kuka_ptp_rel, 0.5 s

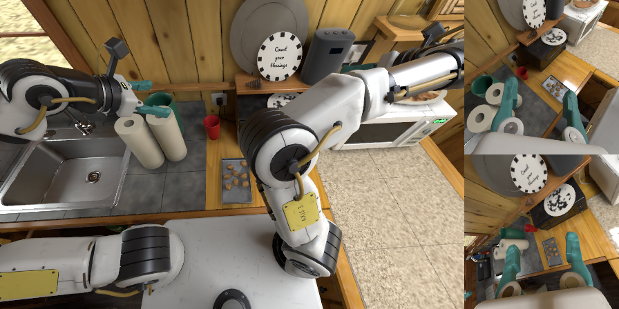R joints -58 36 -132 108 -106 -98 -53, 378 -325 566, 71 22 -67, -12 -90 -42, 72. L joints 99 73 140 123 138 -64 -20, 360 151 547, 56 -57 -60, -81 -53 -25, 72. Torso joints 863. Camera 11 -3 832, 55 -3 -84, -6 -100 0

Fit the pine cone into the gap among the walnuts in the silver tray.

R: PTP_REL {A1 -0.26, A2 3.96, A3 3.87, A4 1.64, A5 3.29, A6 4.37, A7 7.59}
L: PTP_REL {A1 -0.07, A2 -0.05, A3 -0.07, A4 -0.12, A5 0.02, A6 -0.03, A7 -0.01}
